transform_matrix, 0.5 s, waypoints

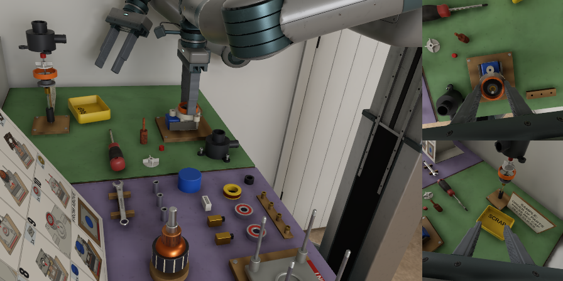R 674 -344 134, 47 40 -78, 64 -77 0, 54. L 475 -182 76, 0 0 -100, 0 -100 0, 54. Base. Camera 734 712 484, -31 -82 -48, -95 30 10
right matrix: 0.602 0.643 0.474 0.674 0.504 -0.766 0.399 -0.344 0.620 -0.002 -0.785 0.134; gripper: 0.054
left matrix: 1.000 0.004 0.002 0.475 0.004 -1.000 0.000 -0.182 0.002 0.000 -1.000 0.076; gripper: 0.054
base: 0.000 0.000 0.000

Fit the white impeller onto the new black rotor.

right matrix: 0.602 0.643 0.474 0.674 0.503 -0.766 0.400 -0.344 0.620 -0.002 -0.785 0.134
left matrix: 1.000 0.005 0.000 0.475 0.005 -1.000 0.001 -0.183 0.000 -0.001 -1.000 0.079; gripper: 0.068
